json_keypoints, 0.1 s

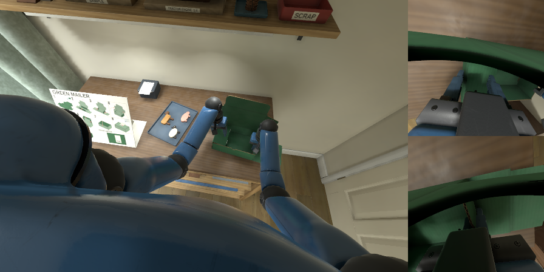R 551 -128 15, 1 0 -100, 1 -100 0, 7. L 545 88 78, 1 -22 -98, 2 -97 22, 55. Base. Camera 86 23 834, 47 16 -87, 33 -94 0
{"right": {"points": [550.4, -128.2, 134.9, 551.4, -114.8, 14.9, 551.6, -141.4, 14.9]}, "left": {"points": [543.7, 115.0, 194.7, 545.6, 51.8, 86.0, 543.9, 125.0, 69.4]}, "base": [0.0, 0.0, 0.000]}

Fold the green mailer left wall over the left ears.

{"right": {"points": [551.3, -128.8, 119.0, 551.3, -118.8, -1.0, 551.4, -138.8, -1.0]}, "left": {"points": [547.9, 107.7, 191.3, 549.2, 47.7, 80.9, 547.7, 120.9, 66.3]}, "base": [0.0, 0.0, 0.001]}
